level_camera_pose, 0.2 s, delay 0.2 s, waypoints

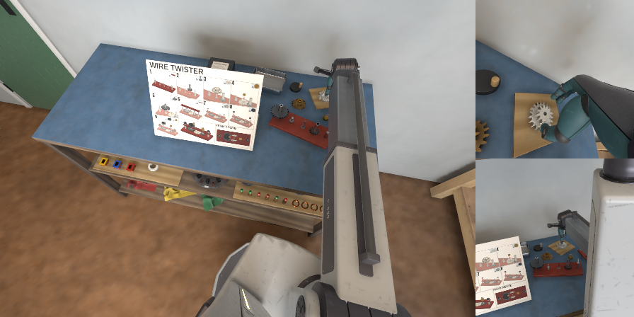R 406 756 733, 0 100 0, 48 0 88, 53, tips 15 14 122, 23 81 123, 6 82 123, -9 32 78, -18 33 70. Base. Head 34 63. Camera 1663, 0 89 45, 100 0 0
R602689433500600500548500588053t500500500i500500500m500500500r500500500l500500500 B500500500 E500500

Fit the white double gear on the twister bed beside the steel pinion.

R602695433500600500558500581051t499501500i500498500m500498500r500499499l501500500
